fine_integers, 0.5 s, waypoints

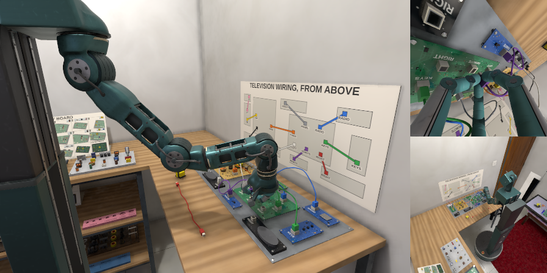R 593 -77 861, 4 66 -75, -17 74 65, 7, tips 0 -5 151, 13 8 152, -13 7 151. Base. Camera 237 -706 1294, 27 92 -28, 96 -29 -5
59344,-7698,86082,-2233,28364,10668,713,0,-531,15097,1340,774,15156,-1283,741,15125,0,0,0

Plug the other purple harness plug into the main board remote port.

60092,-6787,85128,-2139,28482,10577,1935,0,-517,15091,-2152,-1122,12262,2179,-1137,12240,-17,-1,0
